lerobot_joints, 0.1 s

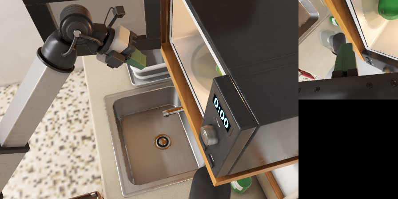R joints -17 134 216 265 -22 -92 -64, 773 177 1502, 70 -19 -68, 65 -23 73, 0. Camera 699 -285 2014, 11 55 -83, 97 -25 -4
{"j1.pos": -16.6, "j2.pos": 133.9, "j3.pos": 216.1, "j4.pos": 264.6, "j5.pos": -22.4, "j6.pos": -91.6, "j7.pos": -64.5, "grip.pos": 0}

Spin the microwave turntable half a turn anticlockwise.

{"j1.pos": -16.4, "j2.pos": 134.0, "j3.pos": 227.1, "j4.pos": 275.4, "j5.pos": -23.4, "j6.pos": -90.9, "j7.pos": -67.1, "grip.pos": 0}
